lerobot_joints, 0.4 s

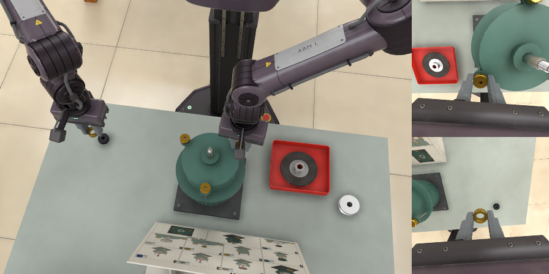R joints 115 55 -121 105 -76 10 -42, 469 -284 319, 0 0 -100, 2 -100 0, 25. L joints 109 19 -129 110 -54 7 -8, 413 80 229, 0 0 -100, -9 -100 0, 25. Torso joints 856. Base. Camera 842 75 1178, -42 -8 -90, -16 99 -2
{"right_j1.pos": 114.5, "right_j2.pos": 54.5, "right_j3.pos": -120.7, "right_j4.pos": 105.5, "right_j5.pos": -76.3, "right_j6.pos": 10.4, "right_j7.pos": -42.4, "right_grip.pos": 22, "left_j1.pos": 108.9, "left_j2.pos": 19.0, "left_j3.pos": -128.8, "left_j4.pos": 109.7, "left_j5.pos": -54.0, "left_j6.pos": 6.6, "left_j7.pos": -8.4, "left_grip.pos": 23, "t1.pos": 856.0, "forward.pos": 0.0, "left.pos": 0.0, "turn_left.pos": 0.0}

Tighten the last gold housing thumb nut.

{"right_j1.pos": 114.5, "right_j2.pos": 54.5, "right_j3.pos": -120.6, "right_j4.pos": 105.5, "right_j5.pos": -76.4, "right_j6.pos": 10.5, "right_j7.pos": -42.4, "right_grip.pos": 11, "left_j1.pos": 110.3, "left_j2.pos": 18.4, "left_j3.pos": -130.3, "left_j4.pos": 110.2, "left_j5.pos": -52.1, "left_j6.pos": 7.1, "left_j7.pos": -59.0, "left_grip.pos": 12, "t1.pos": 855.5, "forward.pos": 0.0, "left.pos": -0.1, "turn_left.pos": 0.0}
